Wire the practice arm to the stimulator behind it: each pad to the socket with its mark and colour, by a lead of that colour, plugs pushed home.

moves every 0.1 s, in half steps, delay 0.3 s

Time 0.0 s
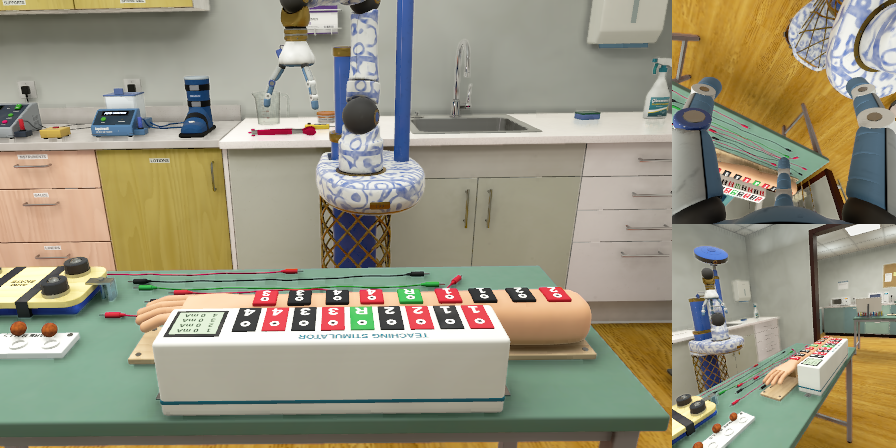C520 R474540593500600500600500507142t500418647i571541647m429541647e519474659

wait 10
R500494500
R500482500e500482500
R500466500e500464500
R500454500e500456500
R500448500e500458500
R500452500e500458500
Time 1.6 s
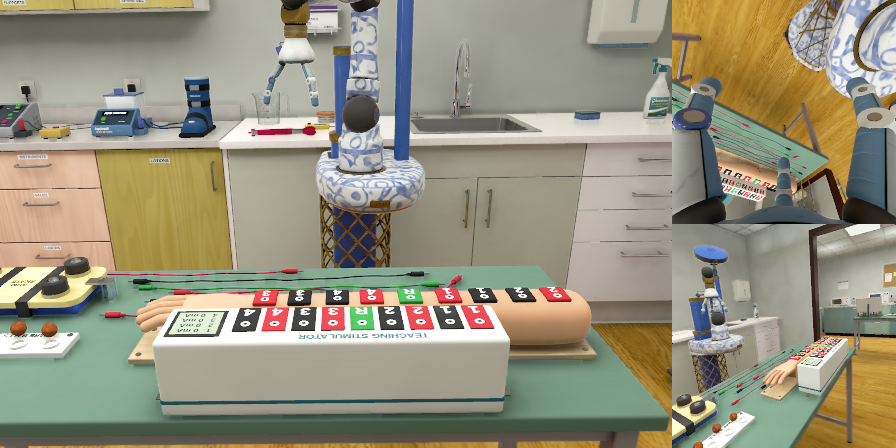C520 R474536593500600500600500507142t500418647i571541647m429541647e519471659

R500458500e500458500
R500460500e500458500
R500466500e500458500
R500480500e500468500
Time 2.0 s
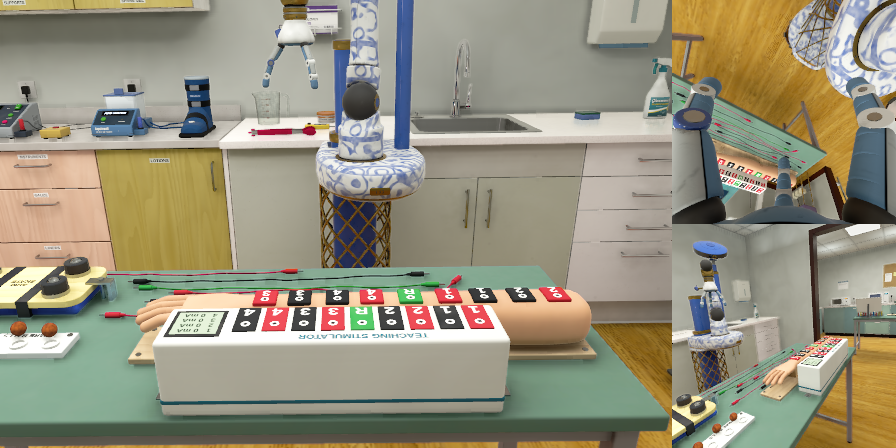C520 R474525593500600500600500507142t500418647i571541647m429541647e519462659

hold
hold
hold
hold
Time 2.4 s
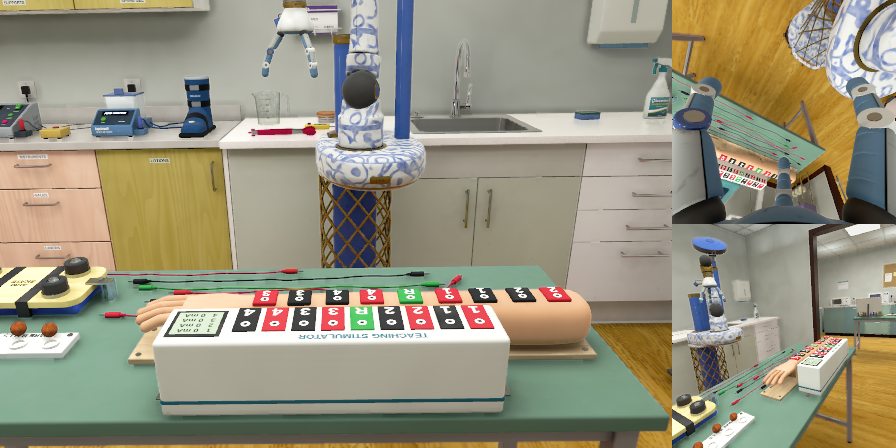C520 R474521593500600501600500507142t500418647i571541647m429541647e519455659

hold
B502500500
B506499499
B513498498
B520497497
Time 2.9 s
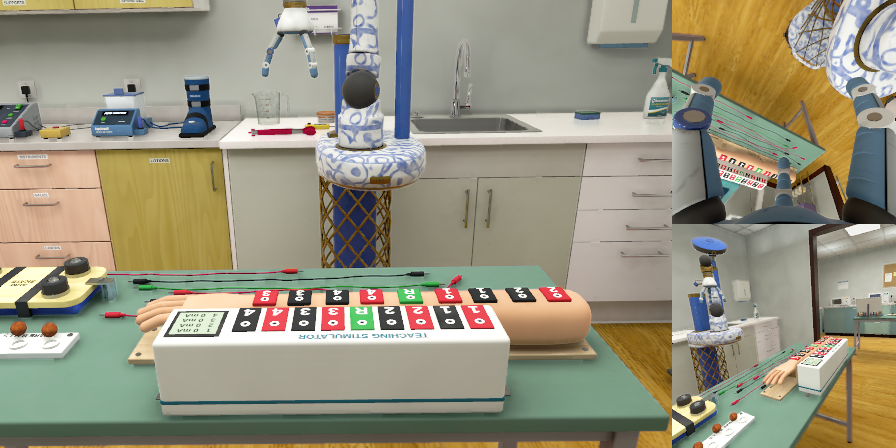C520 R474520593500600500600500507142t500418647i571541647m429541647e519455659

B526497497
B531496496
B536495495
B540494495
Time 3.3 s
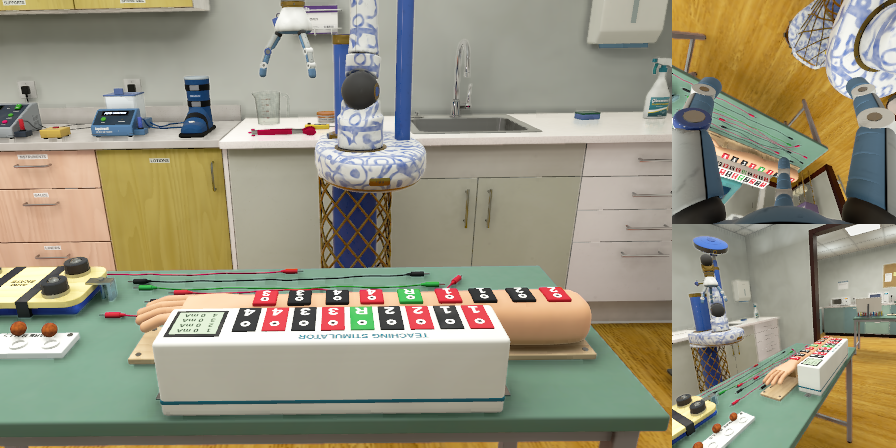C520 R473520585500600500600500506142t500418647i571541647m429541647e519455651

B543494495
B546494494
R500500500 B548493493
B548493494
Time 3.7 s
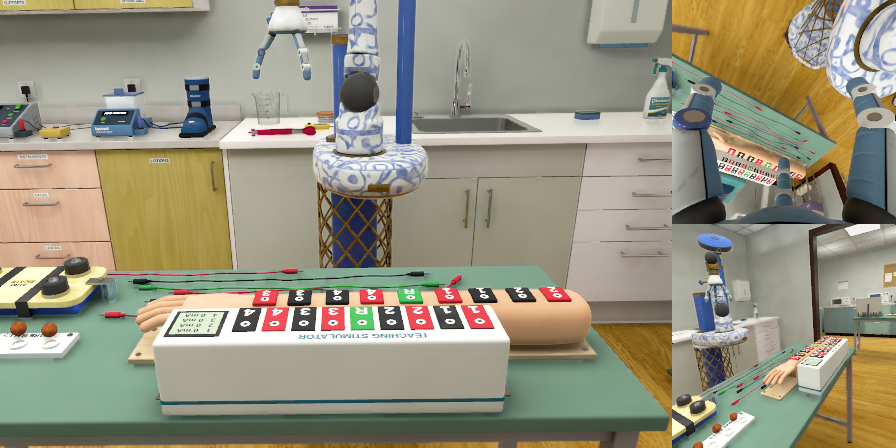C520 R470520569500600500600500505142t500418647i571541647m429541647e517455634

B548493494
B548493494
B546494494
B543494494
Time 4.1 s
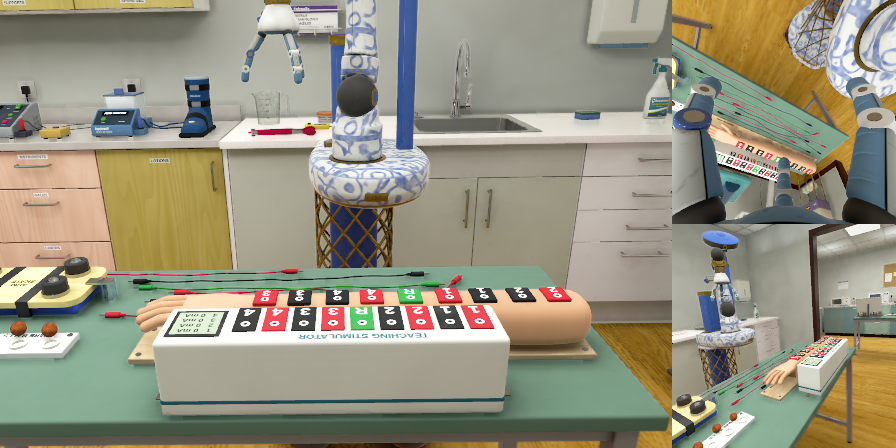C520 R467520549500600500600500503142t500418647i571541647m429541647e515455613

B539494495
B535495495
B531496496
B525497497
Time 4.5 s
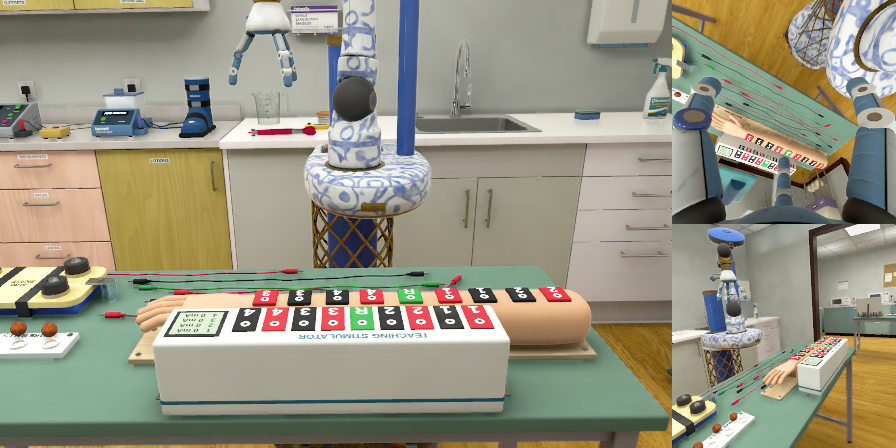C520 R464520530500600500600500501142t500418647i571541647m429541647e513455594

B519498498
B513498498
hold
hold
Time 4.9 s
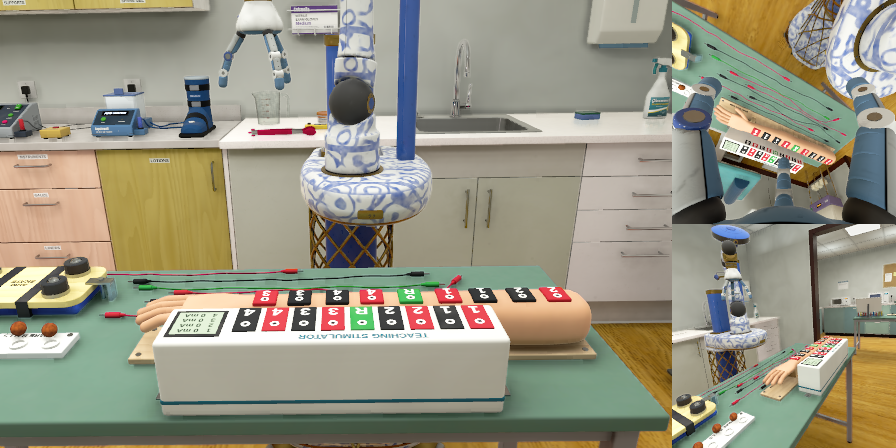C520 R462521519500600501600500500142t500418647i571541647m429541647e512455582

hold
hold
hold
hold
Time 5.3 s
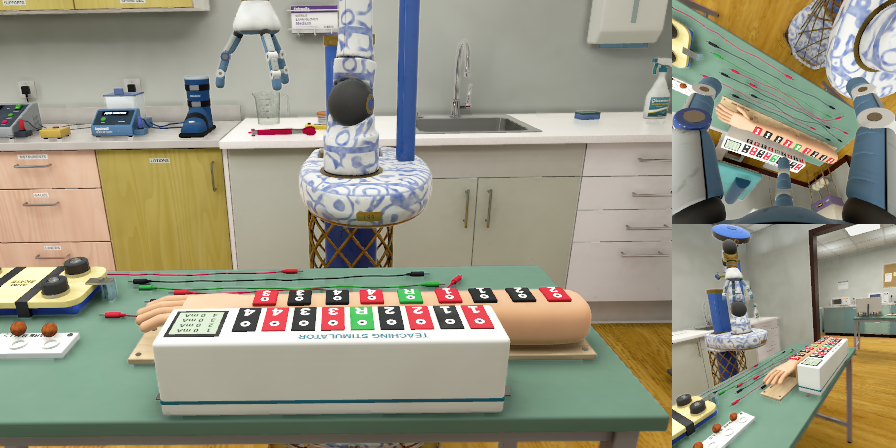C520 R461520518500600500600500500142t500418647i571541647m429541647e511455581

R501502487500502500500t500501500i499500500m501500500
R506504472499506502500t500507500i494497500m506497500
R510512463500514504500t500512500i490494500m510494500
R516518463500520504500t500511500i491494500m509494500
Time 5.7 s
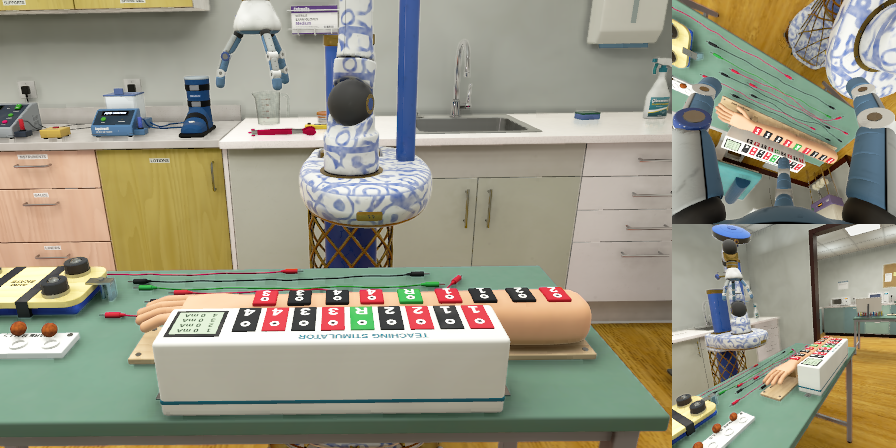C520 R461521517500600500600500499142t500418647i571541647m429541647e511455580

R523524462499528506500t500509499i491495499m509495499
R527528464501534509500t500506500i491495500m509495500
R528530466502536510500t500505500i490495500m510495500
R526532470503538508500t500505500i490494500m510494500
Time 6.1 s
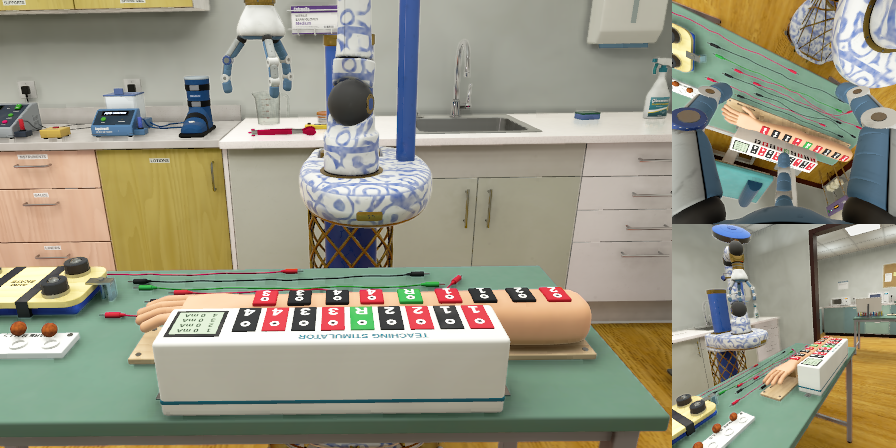C520 R464524509496600501599504485120t500432647i559534647m441534647e510455576

R527532472501538507500t500507500i490494500m510494500
R527532472503536508500t500508500i490494500m510494500
R528532475505536509500t500508500i490494500m510494500
R526532474503538508500t500508500i490494500m510494500
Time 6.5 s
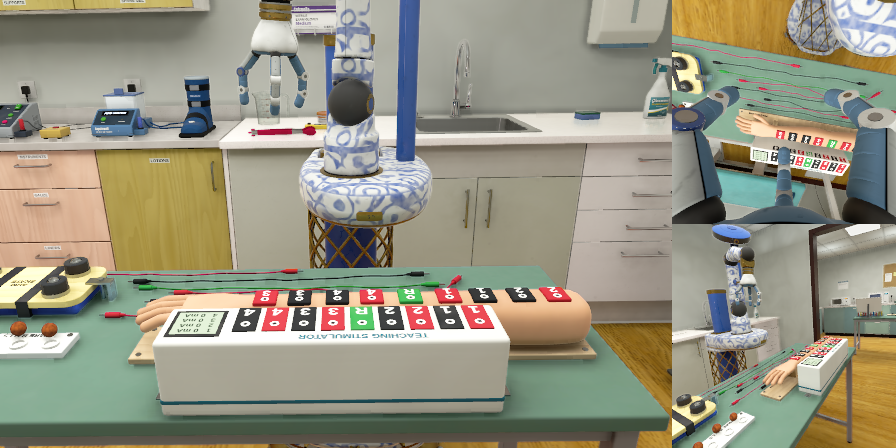C520 R470531502490599505590511458097t500439647i547527647m453527647e509454572

R526532476504538506500t500508500i490494500m510494500
R527532479507536505500t500508500i489494500m511494500
R527532477507536505500t500511500i489494500m511494500
R527532477506536507500t500512500i489494500m511494500
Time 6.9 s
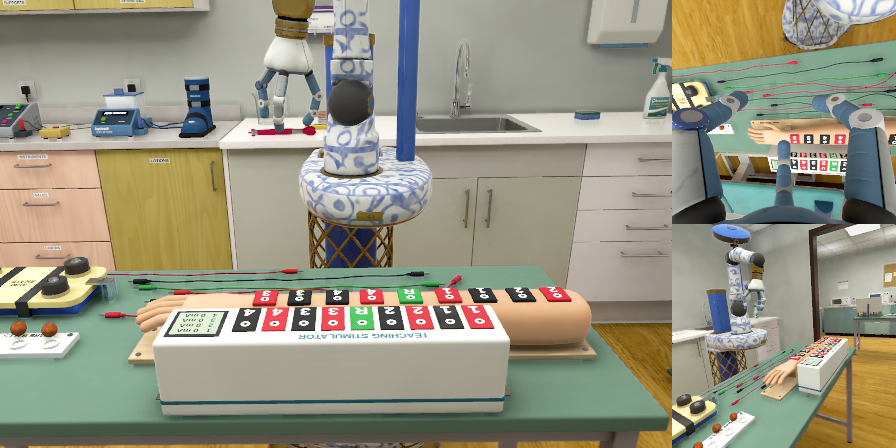C520 R476538497486598512574518435072t500449647i535520647m465520647e506454564

R527532479507538505500t500512500i489493500m511494500
R527532479509538504500t500512500i495497500m505497500
R524532480509536504500t500513500i495497500m505497500
R524532480507536503500t500513500
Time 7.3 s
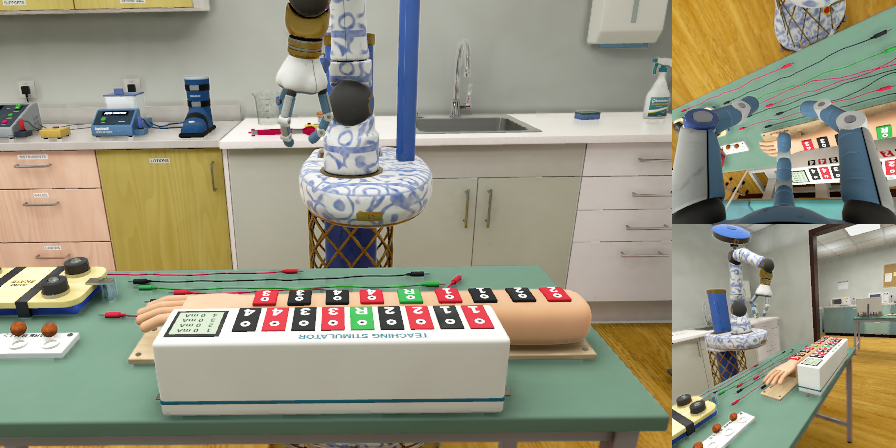C520 R482545492486597521553526419043t500463647i522513647m477513647e503456553

R526532481507538503500t500503499i494496498m506496498
R526534481508538501500t500509495i485491492m515491492
R524534480508536501500t500502499i498499499m502499499
R524532480508536501500t500509498i493496497m507496497
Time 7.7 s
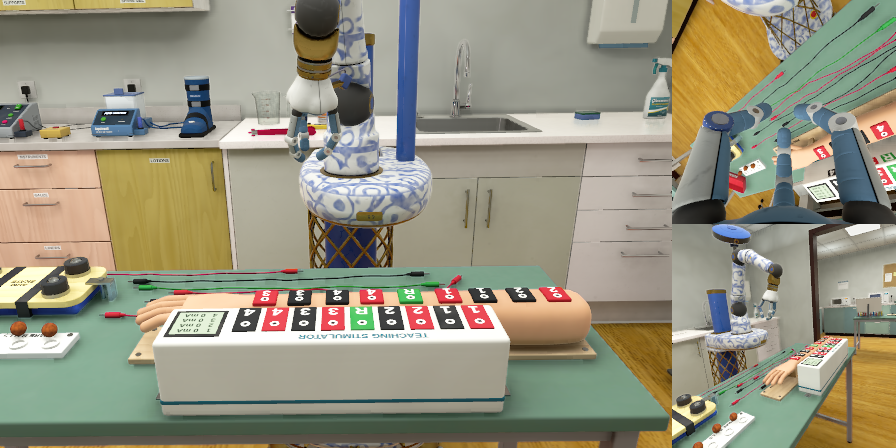C520 R488553488491594532524534409024t500477646i516509646m484509646e501459541

R526532481509536499500t500512496i489494494m511494494
R526534481509536499500t500513495i486492492m514492492
R525534482509538499500t500494504i510506505m490506505
R525534482510538498500t500490505
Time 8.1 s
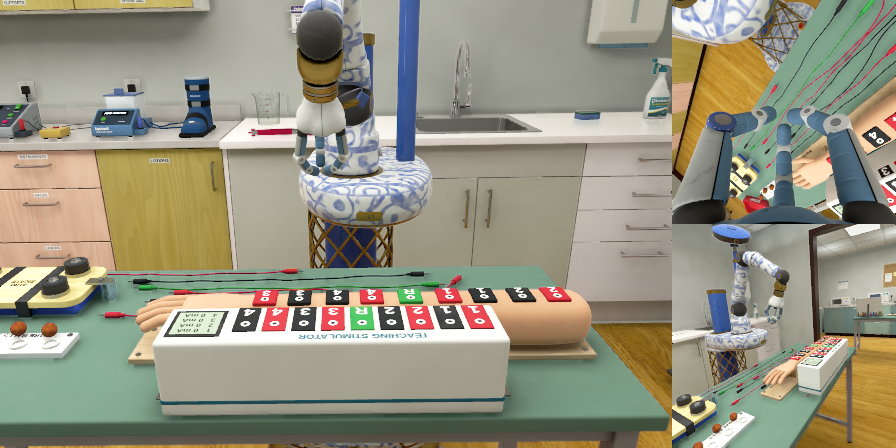C520 R493559484499592539501539408004t500486643i507504642m493504642e499464530

R525534482508536497500
R525534482508536497500
R524534484509538495500
R522534483509538495500
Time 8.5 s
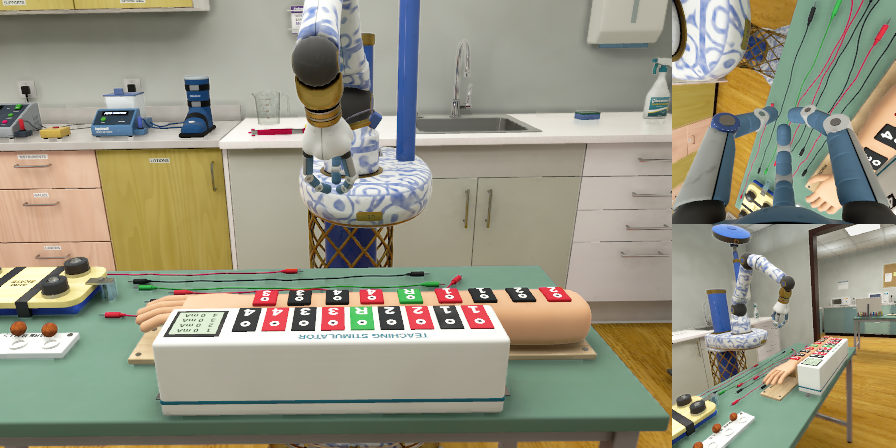C520 R500568479513588545474547416022t500480646i516509647m484509647e498469521

R522536483509536495500
R525536482507536494500
R527536483507538494500
R526536485507538494500e481520483
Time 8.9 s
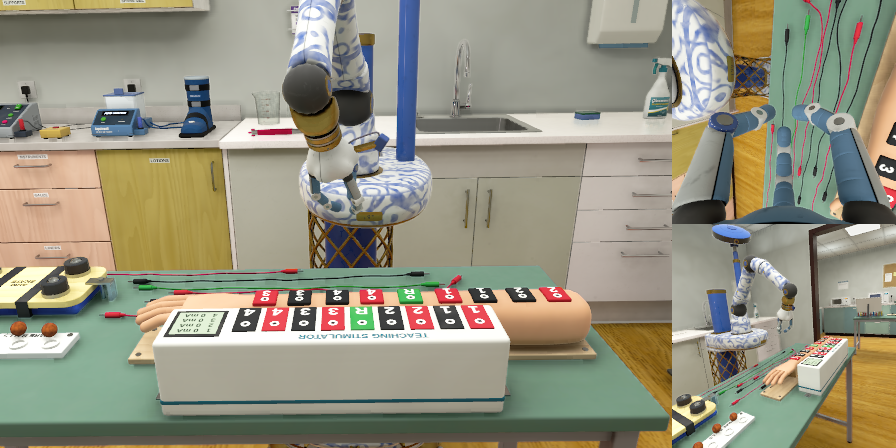C520 R505574476527585545456553427023t500480647i517510647m483510647e496475514

R526536485505538493500
R524536484506536492500
R524536484504536491500
R526538485503538493500
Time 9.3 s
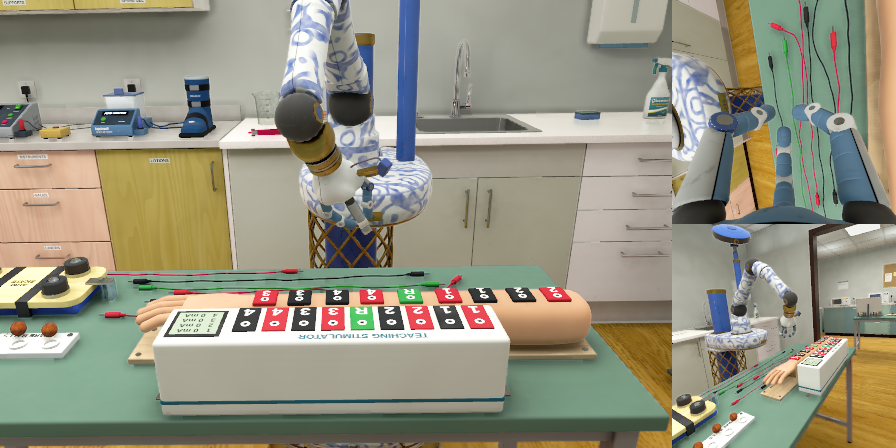C520 R512583472545581539439559448023t500480647i517510647m483510647e493480509

R525540487503538493500
R528540486504538491500
R528542486502538490500
R528544486502538490500
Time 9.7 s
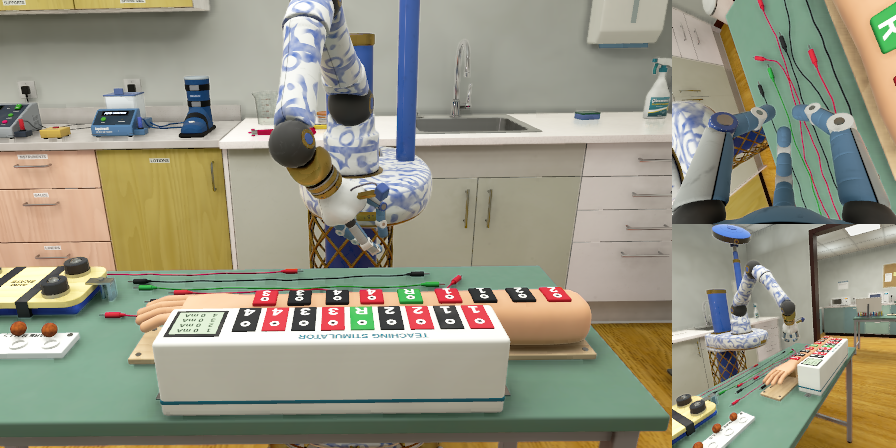C520 R517591469557577529431564466023t500480647i517510647m483510647e490484506

R530546487502538490500
R532550487501536492500
R533554490499530493500
R530554491498524495500
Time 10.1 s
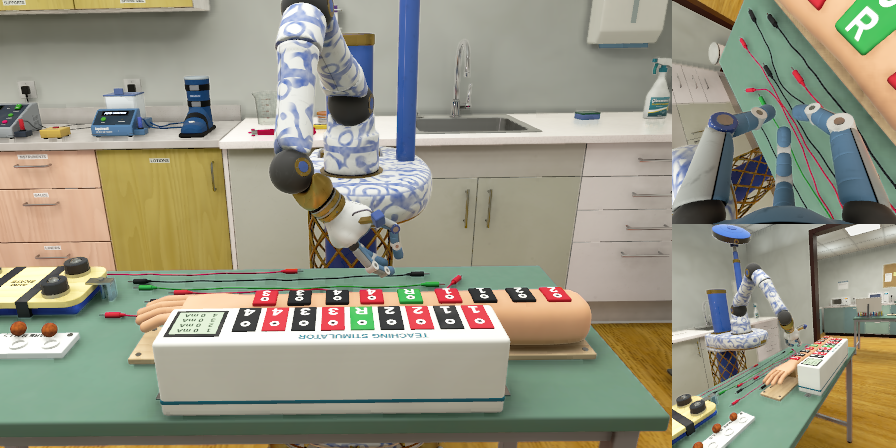C520 R525602465570571511430571490023t500480647i517510647m483510647e485490503

R524550495499516497500
R520542500
R515528500
R509518499
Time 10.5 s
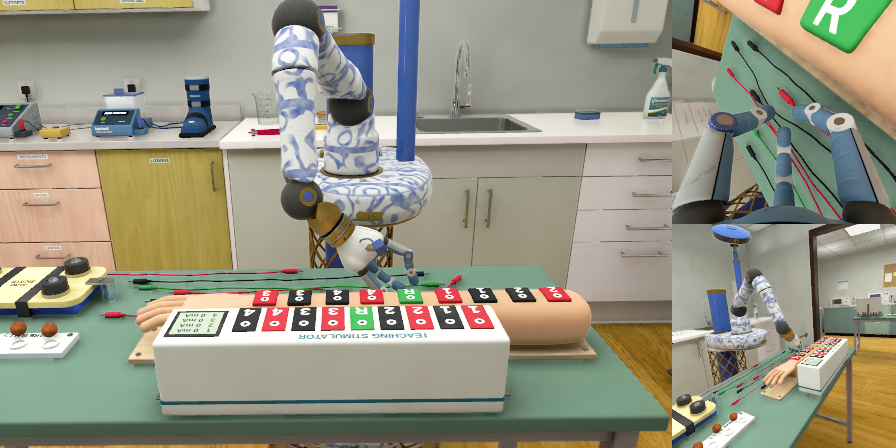C520 R530612463573569501431573500023t500480647i517510647m483510647e482497500

R504508502
hold
hold
hold
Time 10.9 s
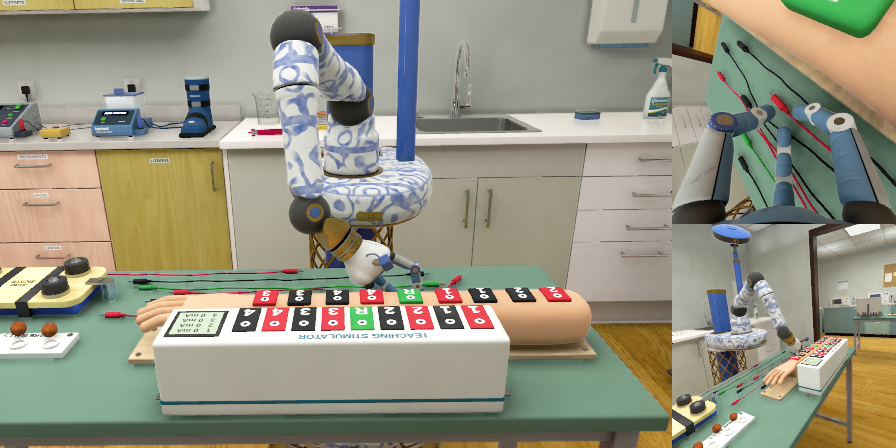C520 R533616463573569500431573500023t500480647i517510647m483510647e481501498

R503500499
R506502501
R510504502
R512504503
R510502502
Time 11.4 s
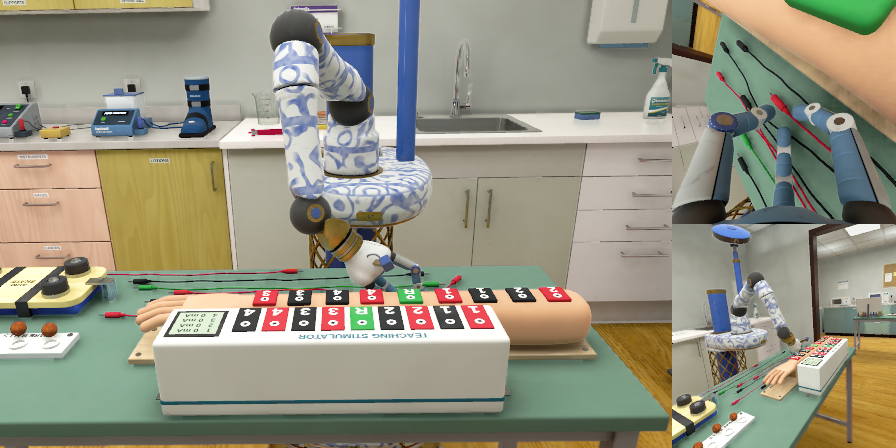C520 R533617463573569500431573500023t500480647i517510647m483510647e482501497

R510502502
R510504502
R510504502
R510504502
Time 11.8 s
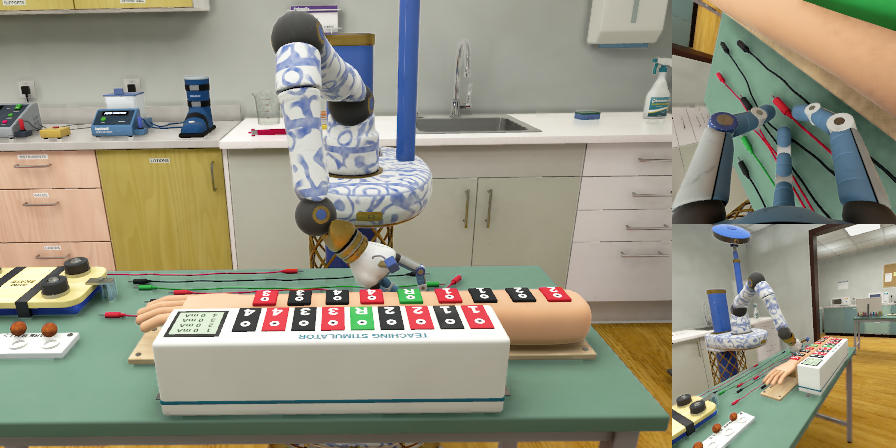C520 R536617463573569500431573500023t500480647i517510647m483510647e482501497

R510504502
R506506501
R502508501
R500510500
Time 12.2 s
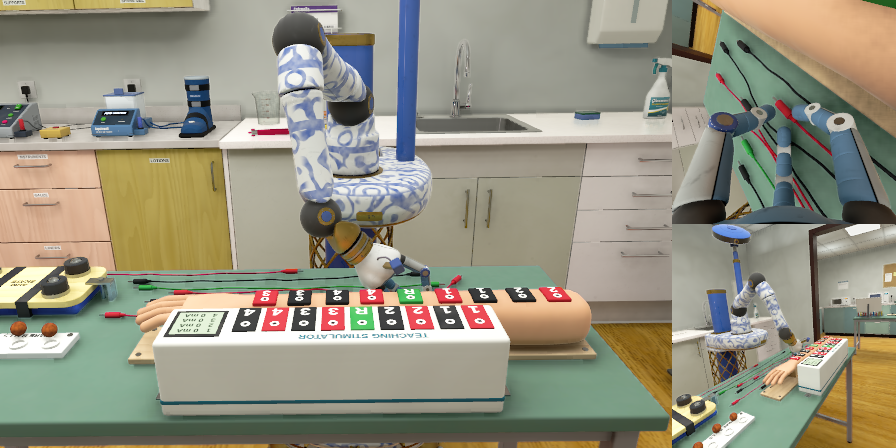C520 R538618464573569500431573500023t500480647i517510647m483510647e483502496

R500498500
Ri501503501
Rm499502500
hold
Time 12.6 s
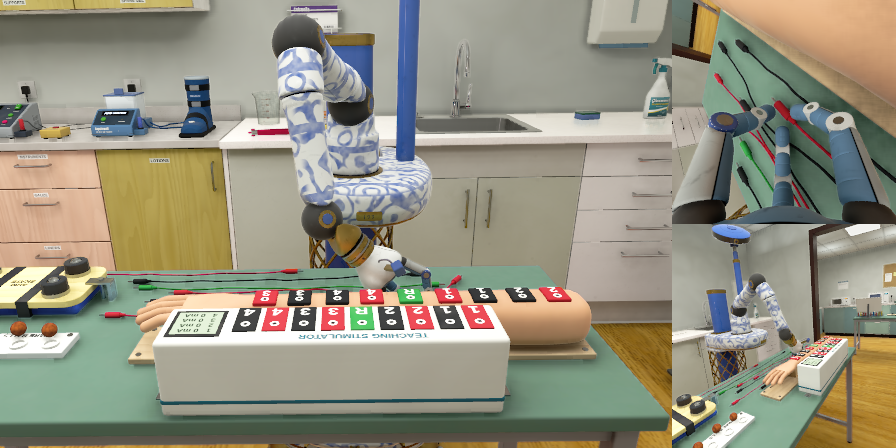C520 R538619464573569500431573500023t500480647i517509647m483509647e483503496

Ri500501500
hold
R500502500
R497506497
R497510497i501502500
R497512497
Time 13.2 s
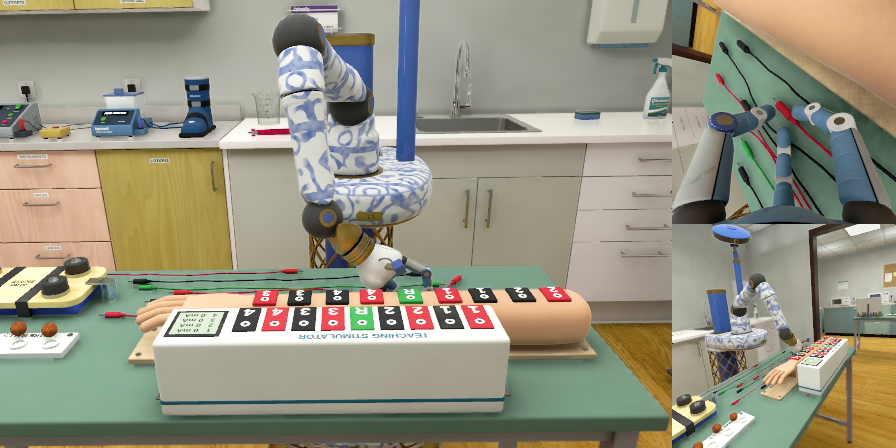C520 R538619464573569500431573500023t500480647i517509647m483510646e483502496

R498514499i502505501m501504501
Ri502507502m501505502
Ri503508503m500506503
Ri503509503m499507503
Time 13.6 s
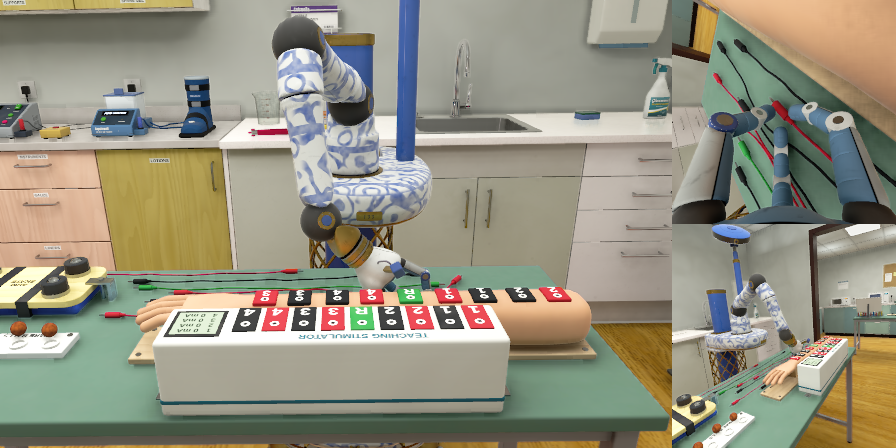C520 R537620463573568500432573500021t500480647i516504645m482504645e482504496

Ri504510503m499508503
Ri504511504m498509503
Ri504512504m498510503
Rt500505500i488498496m513499496
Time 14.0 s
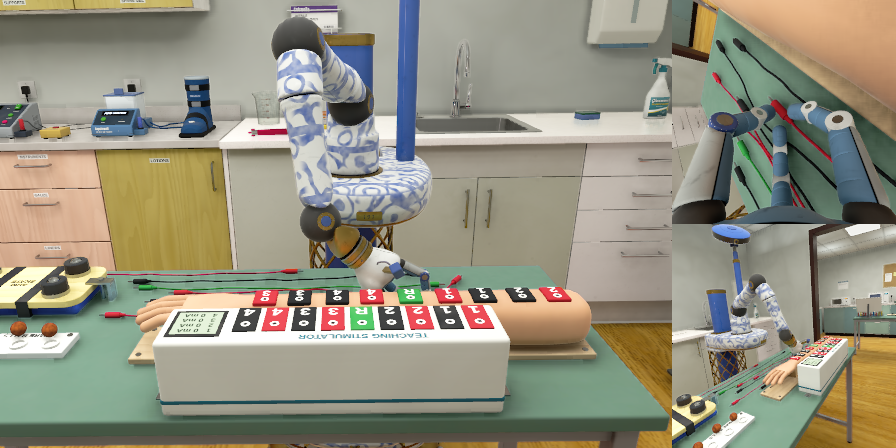C520 R537620463573568500432573500020t500480647i516504645m483503645e482504496

Ri486497493m515498493
R503508499i487498494m513498494
Rt500501500i492500496m508500496
Rt500501500m508500497
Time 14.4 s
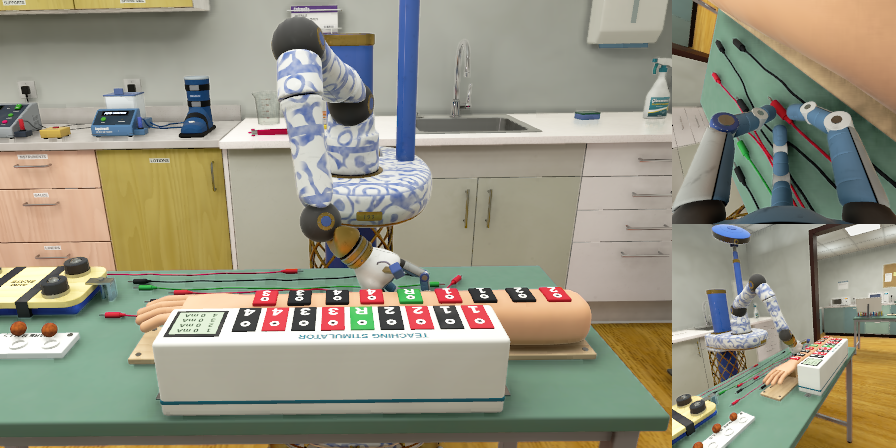C520 R537621463573569500431573500008t500483647i510502642m491502643e482504495

Ri491499496m509500496
Rt500502499i490499495
Rm510500495
Rt500503499i489499495m511499495
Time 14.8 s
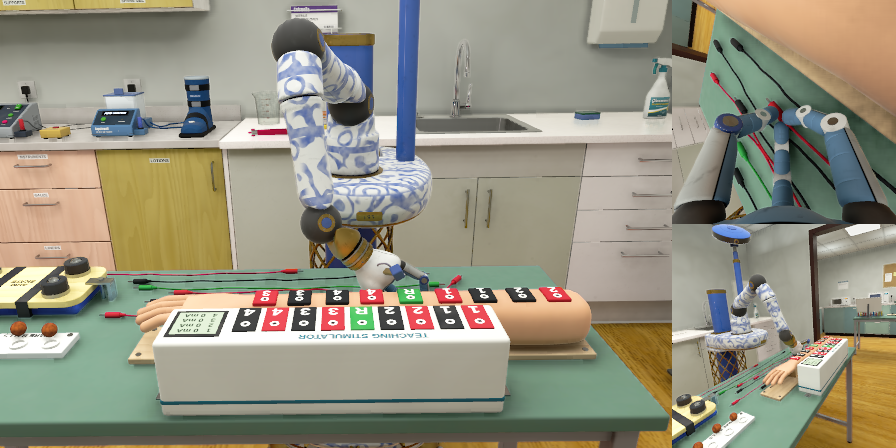C520 R537621463573569500431573500006t500484647i509501642m492501642e482504495

Rt500503499
hold
hold
hold
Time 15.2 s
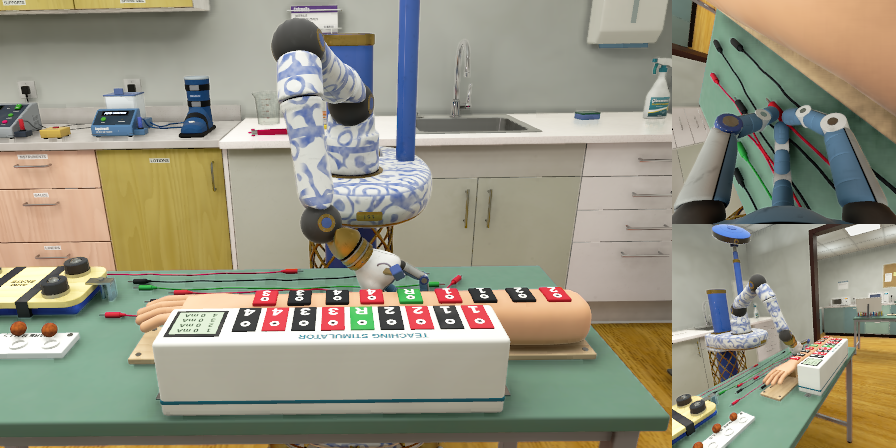C520 R537621463573569500431573500006t500485647i509501642m492501642e482504495

hold
hold
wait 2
R502486501
R500468500
